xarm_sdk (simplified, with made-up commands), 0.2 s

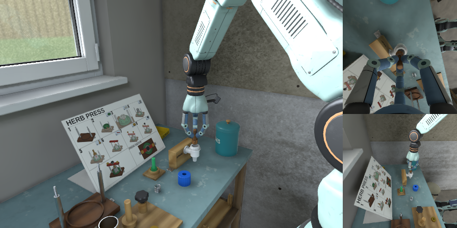R 448 -164 136, 0 0 -100, -66 75 0, 7, tips 0 -12 146, 10 6 147, -10 6 147. Base. Camera -55 407 495, 69 -63 -35, -68 -74 -2
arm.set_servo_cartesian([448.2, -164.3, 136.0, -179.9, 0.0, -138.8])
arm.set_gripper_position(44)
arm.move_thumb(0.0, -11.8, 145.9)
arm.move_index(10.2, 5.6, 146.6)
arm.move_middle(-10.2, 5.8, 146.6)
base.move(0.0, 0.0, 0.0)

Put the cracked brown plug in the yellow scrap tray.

arm.set_servo_cartesian([469.6, -170.4, 154.0, -179.0, 1.3, -142.8])
arm.set_gripper_position(0)
arm.move_thumb(0.0, -3.2, 141.4)
arm.move_index(-2.7, -1.4, 139.1)
arm.move_middle(2.8, -1.2, 139.1)
